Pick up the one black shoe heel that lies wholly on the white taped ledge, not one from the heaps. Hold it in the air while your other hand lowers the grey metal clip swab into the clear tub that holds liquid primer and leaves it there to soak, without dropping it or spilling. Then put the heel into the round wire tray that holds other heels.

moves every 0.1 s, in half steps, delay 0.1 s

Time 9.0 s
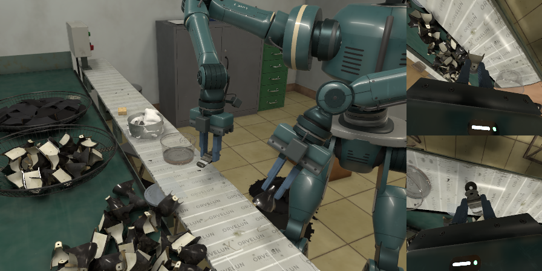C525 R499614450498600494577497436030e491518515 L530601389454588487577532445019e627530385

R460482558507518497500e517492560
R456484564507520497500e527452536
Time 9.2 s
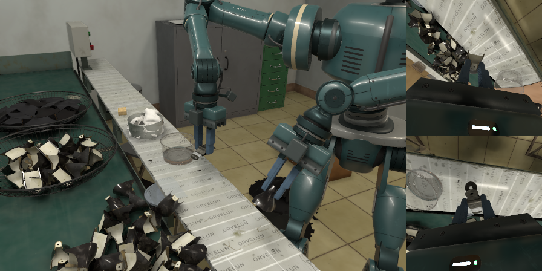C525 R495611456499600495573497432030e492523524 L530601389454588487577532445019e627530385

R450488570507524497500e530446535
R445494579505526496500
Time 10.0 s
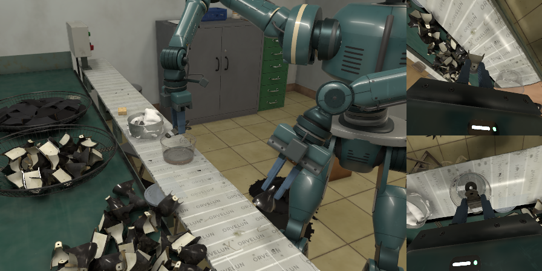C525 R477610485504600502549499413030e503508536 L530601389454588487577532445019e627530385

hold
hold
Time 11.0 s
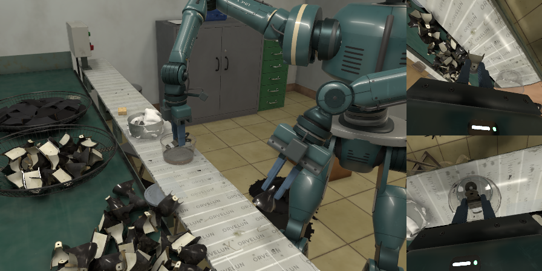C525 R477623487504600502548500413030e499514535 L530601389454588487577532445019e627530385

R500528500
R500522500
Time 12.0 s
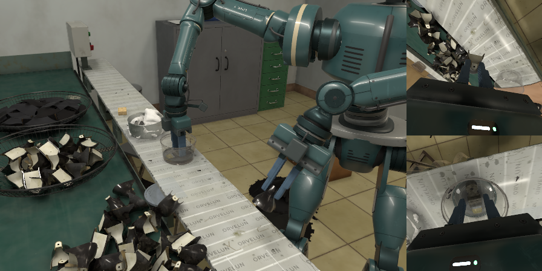C525 R477630487504600502548500413041e496521534 L530601389454588487577532445019e627530385

R500486500 L499500509498504503500
R500468500 L497498520494508506500
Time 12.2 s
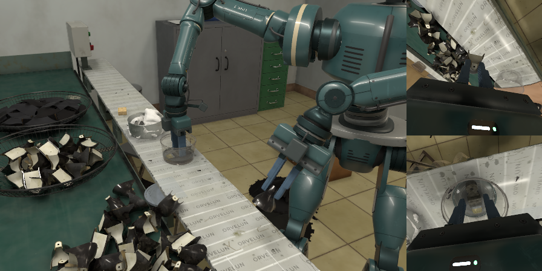C525 R477630487504600502548500413041e496521534 L530601389454588487577533445019e627530385

R502444501 L495496535488512509500
R503424499500502500500 L491494549483518513500
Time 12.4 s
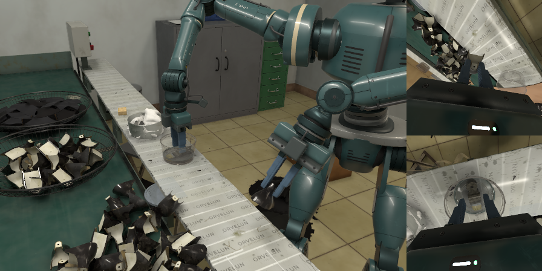C525 R477625487504600502549500413041e497518534 L530601392451586487574533441019e627530385

R508414486501506498500 L488492561482522515500
R514416469501510498521 L488492565481524516500
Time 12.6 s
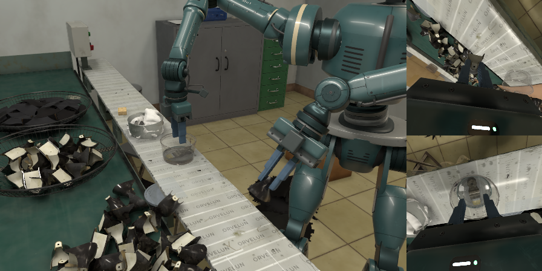C525 R477616486504600502547500412041e500512535 L529600398446582485568532434019e627528385

R525440440499518497500e502484485 L487492567480526518500
R535466416499526497500 L487494567480526518500
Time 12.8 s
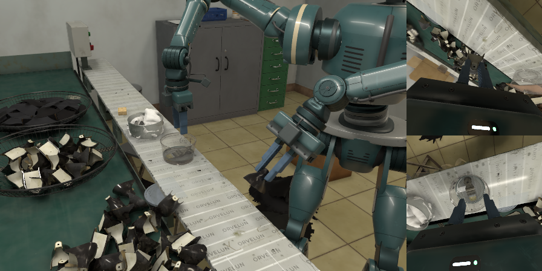C525 R479608482504600502543500410046e503508536 L528599405439578484559531425019e626526386

R542482406502530497500 L488494565481526516500
R541482403502532497500 L487492567480526518500
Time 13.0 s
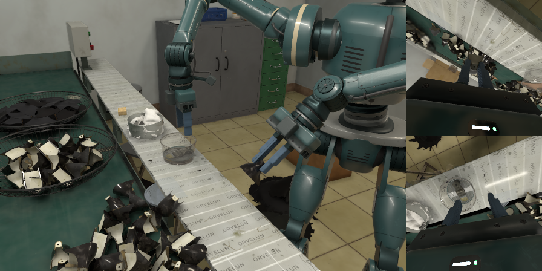C525 R483605472505600502533500406062e501508533 L527599412433572485549529418019e624527387

R538480404499532497500e472516438 L489490568480526518500
R538478404499530497500e484488422 L487492567480524518500
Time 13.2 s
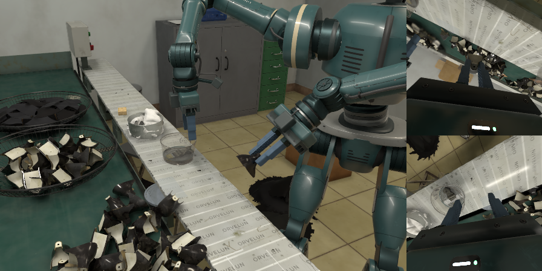C525 R487603461507600502521500402062e497512528 L526598420426566487539526411019e623529388

R538480408499528497500 L485492563480524518500
R534484418499526497500 L480492558478526517500
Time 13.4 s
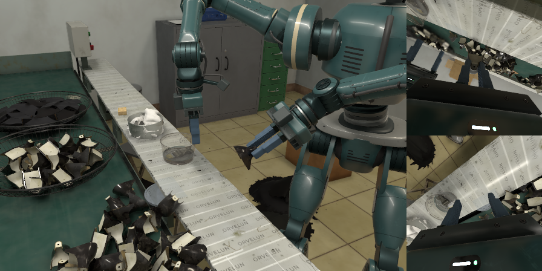C525 R491601451508600501510500401062e495511519 L524597427421560489529521407019e621531389

R524488438498520499500 L471494548478526517500
R516492458498512499500 L463498538481524516500e482530510
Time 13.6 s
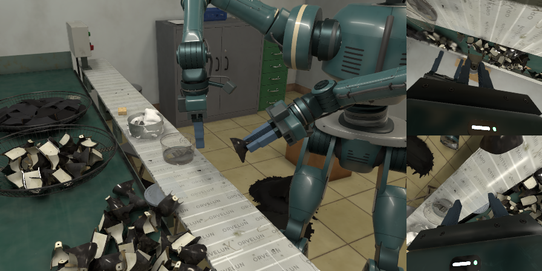C525 R494599443508600501501501400062e494508510 L522596433417555493518515403019e619533390

R506494478498506499500e502494485 L462498524484520514500e497570498
R501498494e500496496 L464496513487518510500e518626490
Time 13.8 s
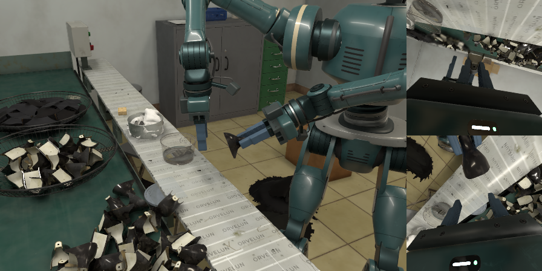C525 R496598439509600500497500400062e495507505 L518596437413549497508509401019e616536392

L468500502488514509500e533668499
L474504496490510508500e530650516
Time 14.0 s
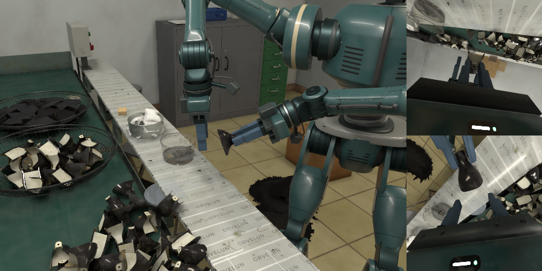C525 R496598439509600500497500400062e495506505 L514595439411546501502505400019e618549390

L480506495491508506500e519608526
Le510554518
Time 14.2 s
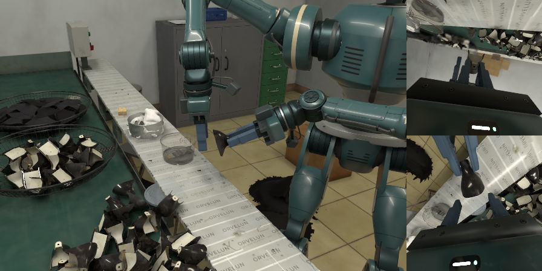C525 R496598439509600500497500400062e495506505 L511596439410543502498502400019e621565392

hold
L500500500
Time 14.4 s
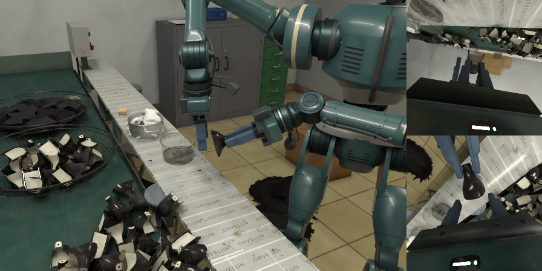C525 R496598439509600500497500400062e495506505 L510596439410543503497500400019e623572394

hold
R503500499
R508500498
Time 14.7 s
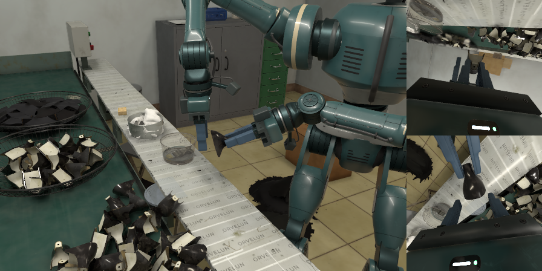C525 R496598439509600500497500400062e495506505 L510596439410543503497500400019e623572394

R517500496500498500500
R526502495
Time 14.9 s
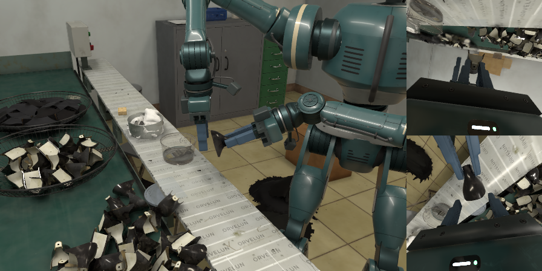C525 R496598439509600500497500400062e495506504 L510596439410543503497500400019e623572394

R533504497499498497500
R528502496499498497500
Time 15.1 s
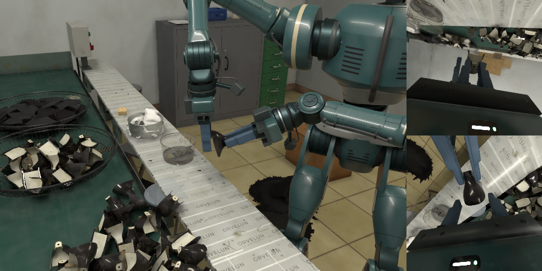C525 R499598438509600500498500400062e495505503 L510596439410543503497500400019e623572394

R520502498501498498500
R511500497
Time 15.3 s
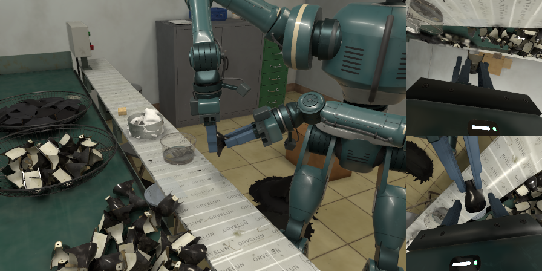C525 R502599438510600500498500400062e496505502 L510596439410543503497500400019e623572394

hold
R500500500
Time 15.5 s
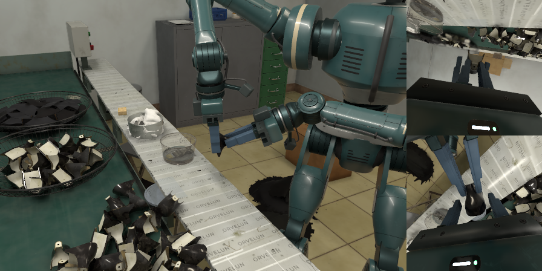C525 R504599437510599500499500400062e496504502 L510596439410543503497500400019e623572394

R499502502500500500460
R499500502500500500460
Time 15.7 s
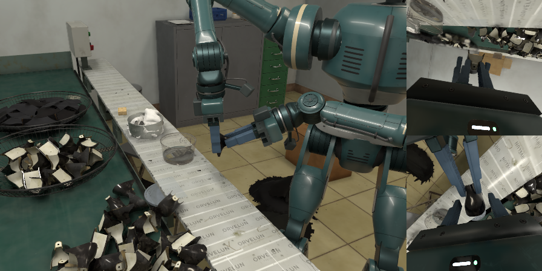C525 R504599437510599500499500400062e496504502 L510596439410543503497500400019e623572394

R500500500500500500460
R500500500500500500460
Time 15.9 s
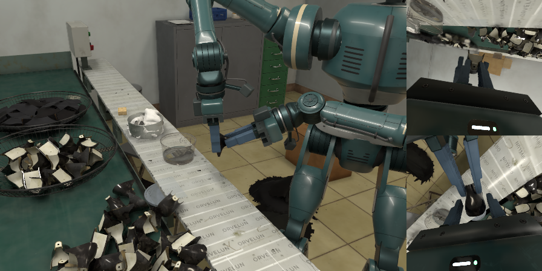C525 R504599438510599500499500400050e496504502 L510596439410543503497500400019e623572394

R500500500500500500460
hold
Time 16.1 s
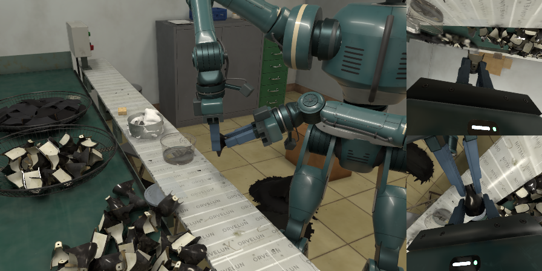C525 R504599437510599500499500400039e496504502 L510596439410543503497500400019e623572394

hold
hold
L500500500499500502511
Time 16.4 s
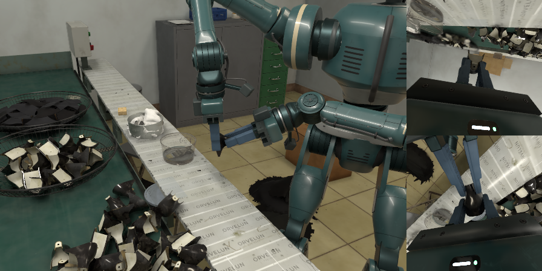C525 R504599437510599500499500400038e496504502 L510596439410543503497500400019e623572394

hold
L500500500
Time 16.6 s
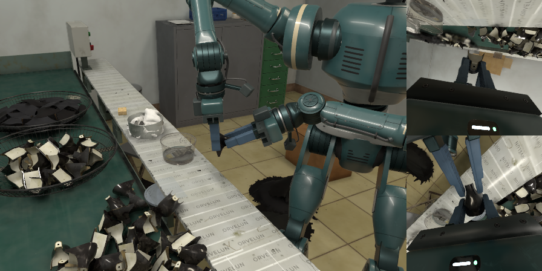C525 R504599437510599500499500400038e496504502 L510596439409542503497500400028e623572394

hold
R493502500 L506498499
R481502500 L514494499
